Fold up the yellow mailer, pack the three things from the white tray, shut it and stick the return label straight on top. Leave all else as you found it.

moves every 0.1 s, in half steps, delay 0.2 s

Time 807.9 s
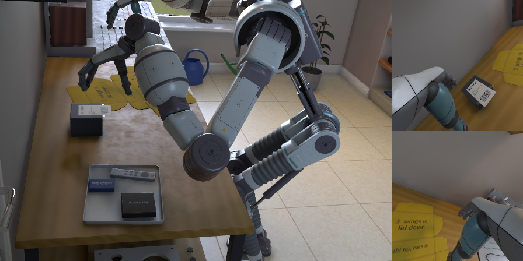C528 R443652756500600499401500514119t521486652i530630654m506630655e527649839 L443665621501600500599499487119t522514652i530370654m506370654e525677544

hold
B499499501
B496495504
B492490507
B488485511
B485481515
B481476519
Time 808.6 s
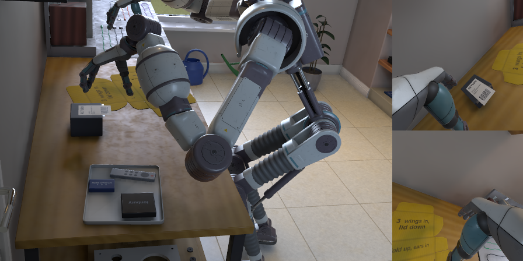C528 R444652756500600500401500512119t521486652i530630654m506630655e527649840 L446665621501600500599499488119t522514652i530370654m506370654e530677546

B478472522
B475469524
B473466526
B471463528
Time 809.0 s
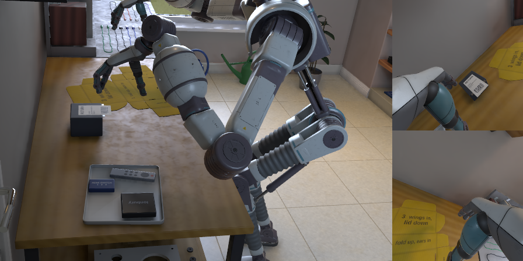C528 R450652756500600500400500507119t521486652i530630654m506630655e528649846 L459665621501600500600499494119t522514652i530370654m506370654e549677552

B470461530
B469460531
B469460531
B469460531
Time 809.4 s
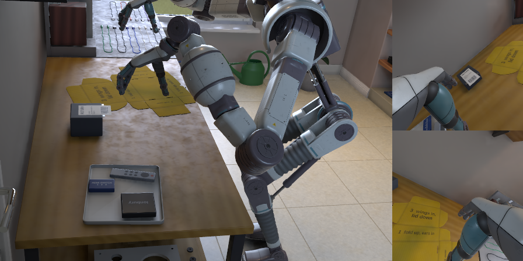C528 R459652758500600499400500499119t521486652i530630654m506630655e529649853 L479665624501600500600499502119t522514652i530370654m506370654e575677562

B469461530
B470462529
B472464528
B474466526
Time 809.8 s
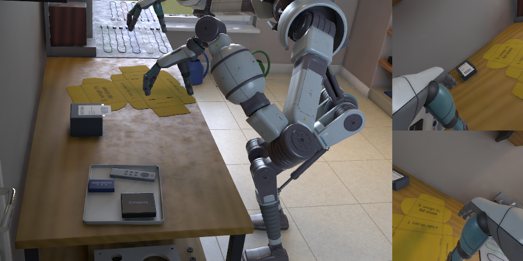C528 R468652760500600499401500490119t521486652i530630654m506630655e529649861 L499665628501600500599499511119t522514652i530370654m506370654e600678575

B476469524
B479473521
B482477518
B485482514
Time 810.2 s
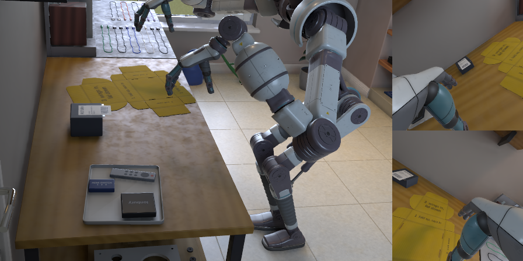C528 R475652762500600499402500483119t521486652i530630654m506630655e528649867 L516665633501600500598500518119t522514652i530370654m506370654e619678587

B489487511
B493491507
hold
hold
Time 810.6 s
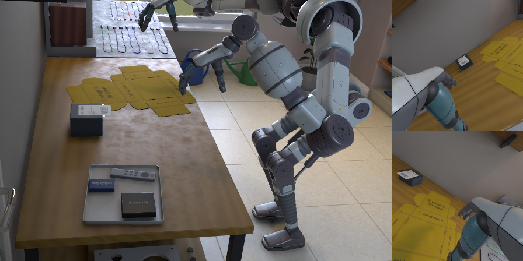C528 R478652763500600499402500479119t521486652i530630654m506630655e528649870 L525665637500600500598500522119t522514652i530370654m506370654e628677593

hold
hold
hold
hold
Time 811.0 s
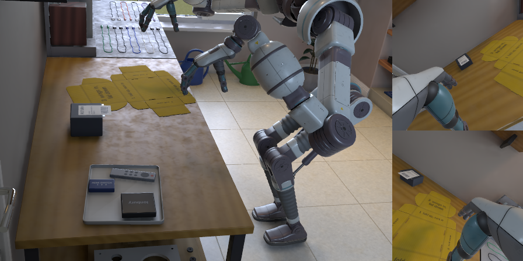C528 R478652763500600499402500479119t521486652i530630654m506630655e528649870 L525665636501600500598499522119t522514652i530370654m506370654e628677593

hold
hold
hold
hold
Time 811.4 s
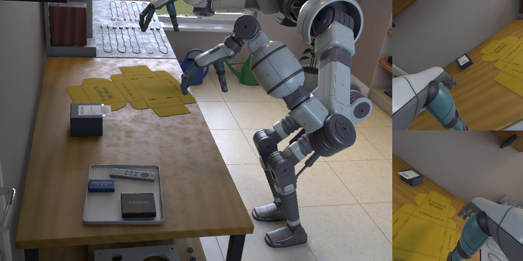C528 R478652763500600499402500479119t521486652i530630654m506630655e528649870 L525665637501600500598499522119t522514652i530370654m506370654e628677593

R499500502498500499500
R497498501496500499500
R494498504494500498500
R492498504491500495500
R492498504488500493500
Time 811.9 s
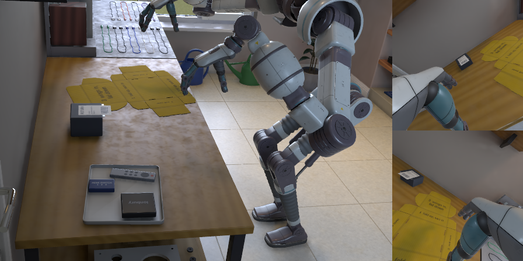C528 R478652764501600498402500479119t521486652i530630654m506630655e529649871 L525665637501600500598499522119t522514652i530370654m506370654e628677593

R495498502486500491500
R499500497485500490500
R503504491483498487500e512502513
R508506484480498484500e510500512
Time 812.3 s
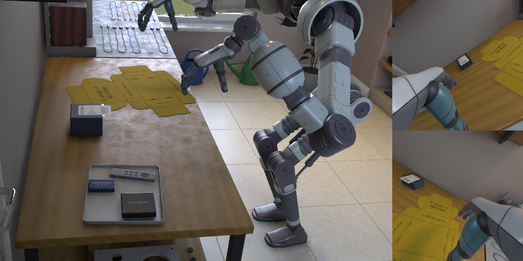C528 R477651764506599489402504478119t521486652i530630654m506630655e531650873 L525665637501600500598499522119t522514652i530370654m506370654e628677593

R515508478479496482500e509500510
R524512470478496479500e508504507
R530510466479496475500e506502507
R535510462478496473500e505502504
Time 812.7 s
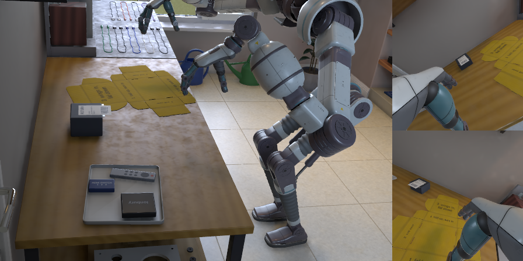C528 R480653759518596476404512475119t521486652i530630654m506630655e533650875 L525665637501600500598499522119t522514652i530370654m506370654e628678593

R537508458475496469500e505500504
R539506457474496467500e503500503
R541500458473498464500e503500503
R541494458472500462500e505502504
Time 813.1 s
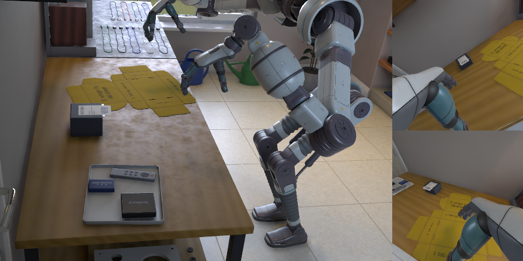C528 R488654751537585463409526469119t521486652i530630654m506630655e533651876 L525665637501600500598499522119t522514652i530370654m506370654e628677593

R541488458469502457500e507504505
R539480459468504454500e508506507
R534474461469506452500e506502507
R528468464469508450500e506500507
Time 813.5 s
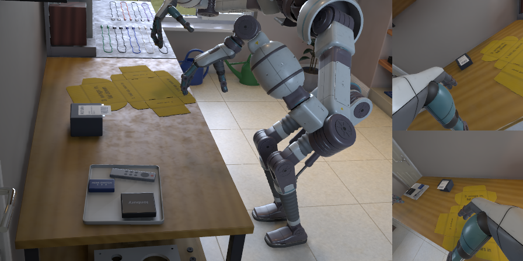C528 R498651741558562448419544462119t521486652i530630654m506630655e534651876 L525665637501600500598499522119t522514652i530370654m506370654e628677593

R521462467469510446500e506502507
R511456470468512441500e506504507
R501452475469514439500e507506505
R489448477470516438500e508502507
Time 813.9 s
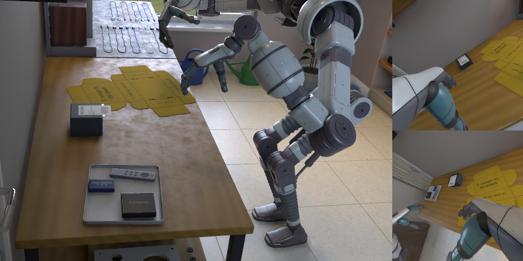C528 R504642733571525434436562454119t521486652i530630654m506630655e535651877 L525665637501600500598499522119t522514652i530370654m506370654e628678593

R477450483471520436500e508502507
R462452488472522432500e508502507
R446458495473522428500e508504507
R432462500474524426500e508502507
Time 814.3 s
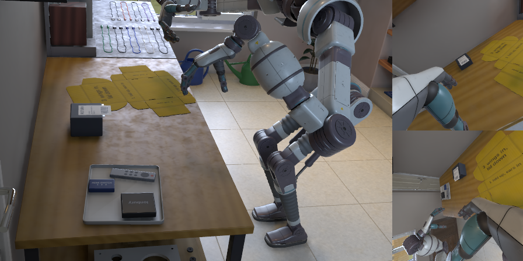C528 R500630728564479426461575446119t521486652i530630654m506630655e536652878 L525665637501600500598499522119t522514652i530370654m506370654e628678593

R421474507474524426500e508504507
R410484513477526425500e508502507
R401498519478526421500e508504507
R395512525481528420500e510504508
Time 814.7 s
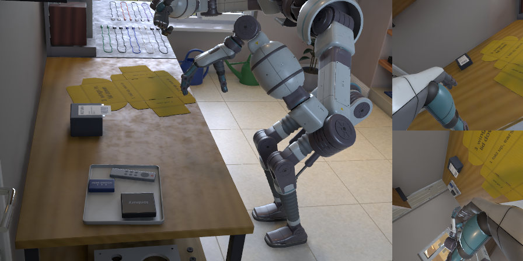C528 R484620729530440426492576436119t521486652i530630654m506630655e537652879 L525665637501600500598499522119t522514652i530370654m506370654e628678593

R391530530481528420500e510504508
R389544535482528421500e508502507
R389560540483528419500e507502505
R395570540484528422500e505500504
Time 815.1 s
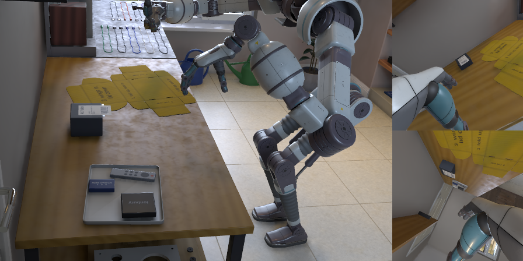C528 R460623735478428435519563424119t521486652i530630654m506630655e539653880 L525665637501600500598499522119t522514652i530370654m506370654e628677593

R401572538486530424500e498496499
R410570530488528429500e491494495
R417562522490528434500e485490490
R429560514493526438500e480486486
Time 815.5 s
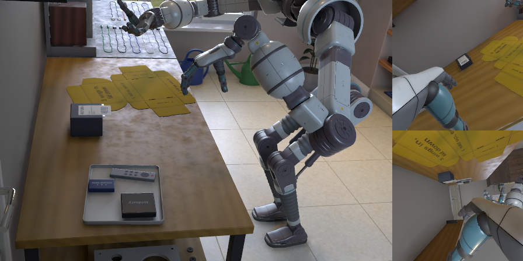C528 R436638743431447451532539413119t521486652i530630654m506630655e538652880 L525665637501600500598499522119t522514652i530370654m506370654e628677593

R440560507497522439500
R451562505498520442500
R464564504500518442500e477486481
R478570502501516441500e478482483
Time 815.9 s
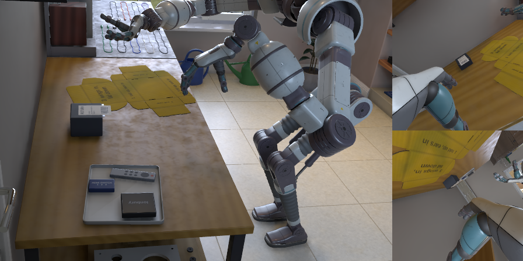C528 R421652747408481466530521407119t521486652i530630654m506630655e534649877 L525665637501600500598499522119t522514652i530370654m506370654e628677593

R489566500502512443500e477478483
R499564504504512444500e480478486
R503560514505512442500e481478487
R509556522505512442500
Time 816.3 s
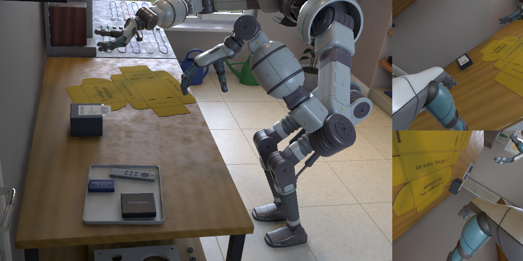C528 R417668748405520476526510404119t521486652i530630654m506630655e529646873 L525665637501600500598499522119t522514652i530370654m506370654e628678593

R514548531506512445500
R520542539506512445500
R527532542506510445500
R533524542505508446500
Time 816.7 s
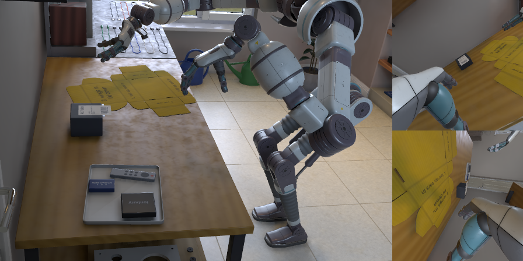C528 R419681753419556485521503402119t521486652i530630654m506630655e527642872 L525665637501600500598499522119t522514652i530370654m506370654e628677593

R537514537504506448500e497476503
R539508534503506452500e497476503
R542500531502504456500e499480504
R543494529503502458500e497484501
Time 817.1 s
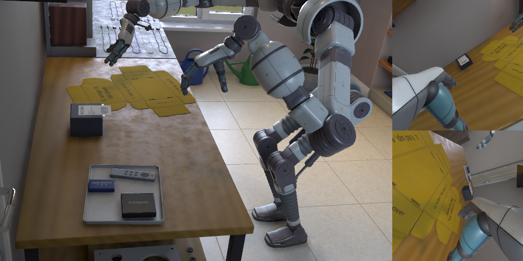C528 R428687761444582490517499401119t521486652i530630654m506630655e527637873 L525665637501600500598499522119t522514652i530370654m506370654e628677593

R542488526502500460500e497484501
R539486521501498464500e499486502
R538484518499498468500e499488502
R535482515498498471500e496490499
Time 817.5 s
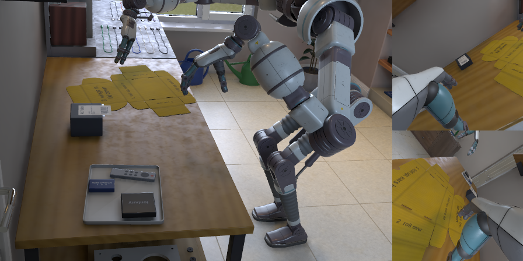C528 R438686766470595491515495401119t521486652i530630654m506630655e527634874 L525665637501600500598499522119t522514652i530370654m506370654e628678593

R531482514499498474500e496488499
R527480512499498478500
R524482511499498480500
R520484510500498483500
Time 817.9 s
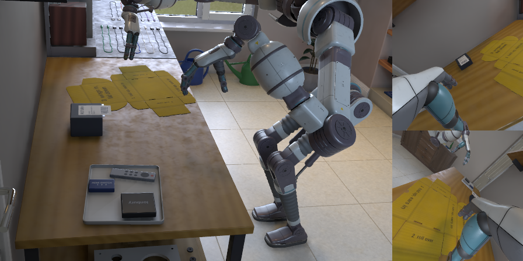C528 R446682770489599489516491402119t521486652i530630654m506630655e527632874 L525665637501600500598499522119t522514652i530370654m506370654e628677593

R516488508499498487500
R513490505499498491500
R509494503500498494500
R504496501
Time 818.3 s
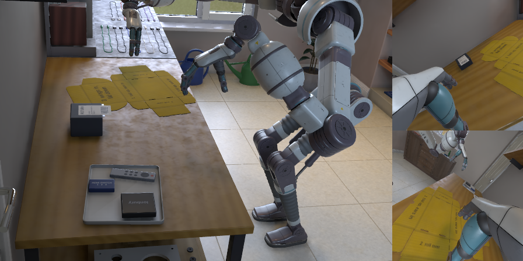C528 R451679771500599488517488402119t521486652i530630654m506630655e527632874 L525665637501600500598499522119t522514652i530370654m506370654e628677593

hold
hold
R500500500
Lt511494502i501495498m500498500
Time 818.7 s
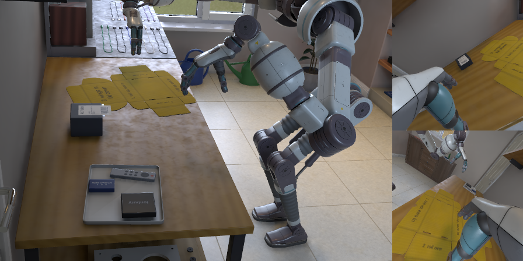C528 R452678772502599488517488402119t521486652i530630654m506630655e527632874 L525665637501600500598499522119t522514652i530370654m506370654e628677593

Lt549464500i502486494m500486498
Lt573427482i505467481m500467491
Lt562397457i506457469m500456482
Lt511392441i505468475m501461479
Lt481425455i503484485m501473480
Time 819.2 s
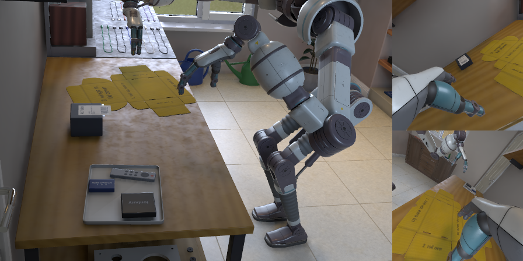C528 R452678772502599488517488402119t521486652i530630654m506630655e527632874 L525665637501600500597499522089t595450638i534342638m506339647e628677593

Li502495494m500486488
Lt488488492i501499498m500493493
Lt492494497i501497495
Li500497496
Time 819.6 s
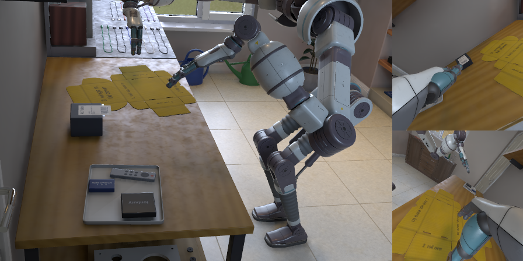C528 R452678772502599488517488402119t521486652i530630654m506630655e527632874 L525665637501600500598499522036t578375593i537326623m506311627e628677593

L499500504500502500500t495498500
L498500512501506498500t500501501
L497500520499508497500t500501500
L495500526499512497500t500500499e484490496
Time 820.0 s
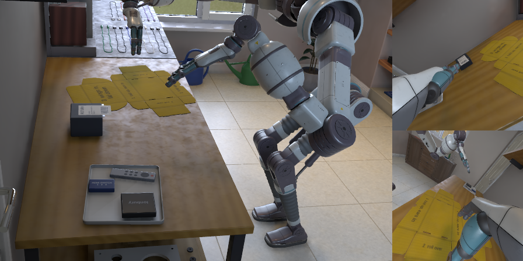C528 R452678772502599488517488402119t521486652i530630654m506630655e527632874 L525665638501600500598499520035t572372592i537323619m506311626e628677593

L493502531498514495500t499499499e479486494
L495502537498518493500e474484495
L495502543498520493500e472484496
L495500547498524493500e470482495
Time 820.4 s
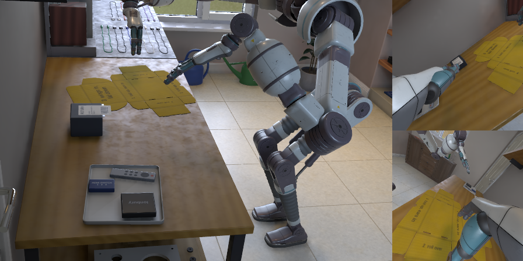C528 R452678772502599488517488402119t521486652i530630654m506630655e527632874 L524665644505600498599496511035t573372591i537323619m506311626e623675592

L496500552498526493500e465478496
L499502553497528490500e463476495
L501502554497528490500e462472494
L503502555495530490500e459470495
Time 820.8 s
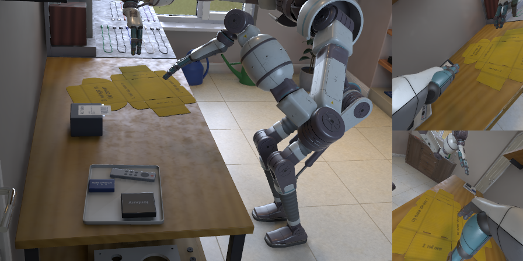C528 R452678772502599488517488402119t521486652i530630654m506630655e527632874 L523666654510599494599490493035t572372591i537323619m506311626e616670591

L506504553496530488500e459466495
L508504552496530488500e462462494
L512504547496530488500e463460495
L516504544494532487500e463458495
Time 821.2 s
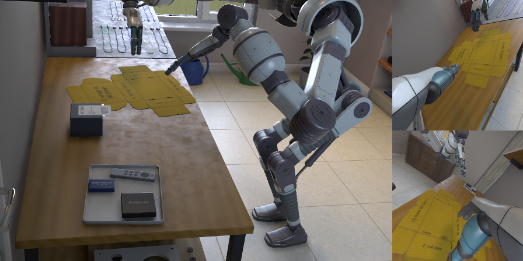C528 R452678772502599488517488402119t521486652i530630654m506630655e527632874 L525666665516598488594481472035t572372591i537323619m506311626e607663590

L519504541495530485500e465456496
L518504537493528485500e465454496
L520504533493528485500e467456496
L522504527495526485500e474454495
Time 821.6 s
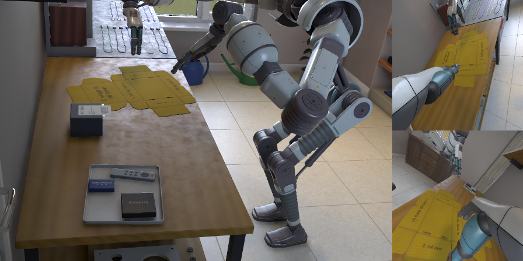C528 R452678772502599488517488402119t521486652i530630654m506630655e527632874 L529667673522595478584470454035t572372591i537323619m506311626e599654590

L522504521495524485500e475454497
L522504517494522487500e481454495
L520504514494520487500e479454499
L520502510494518487500e484458498
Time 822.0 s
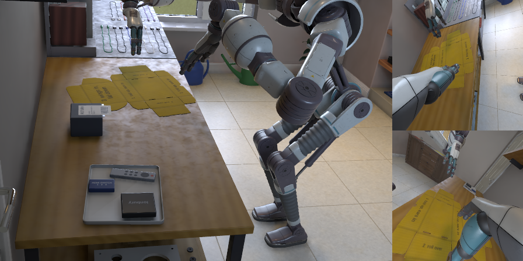C528 R452678772502599488517488402119t521486652i530630654m506630655e527632874 L533668678527591469570459442035t572372591i537323619m506311626e593645589

L519502507494516487500e483462500
L518502504496514488500e488466498
L516502502495512490500e490470498
L515500501496510492500e494474498
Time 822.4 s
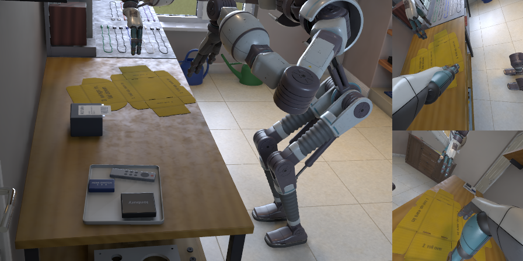C528 R452679772502599488517488402119t521486652i530630654m506630655e527632874 L537669679530587461559451436035t572372591i537323619m506311626e590637589

L513500500498508493500e496478499
L509500499498506493500e496482499
Le498488499
L502500501499502497500
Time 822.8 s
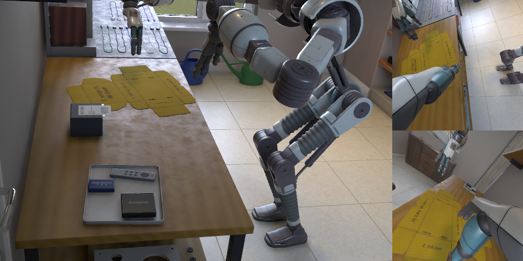C528 R452678772502599488517488402119t521486652i530630654m506630655e527632874 L540669679532584457551446433035t572372591i537323619m506311626e589632588

hold
hold
hold
R473520486 L497538503
R447540470e463512450 L495574507
